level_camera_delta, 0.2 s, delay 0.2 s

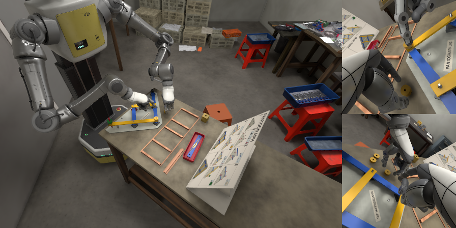R -141 725 664, 0 100 0, 99 0 16, 0, tips 27 86 101, 31 119 131, 6 44 70, -11 41 63. L -9 787 734, 0 100 0, -16 0 99, 21, tips 14 -25 134, 16 -77 136, 7 -47 80, -11 -44 71. Base. Camera 822, 2 75 66, 100 -3 0

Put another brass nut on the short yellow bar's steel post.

R501501500500500500501t500500500m501500499r500500501 L498518498500500500499t500501500i500500500m500500500r500500499 B500500500
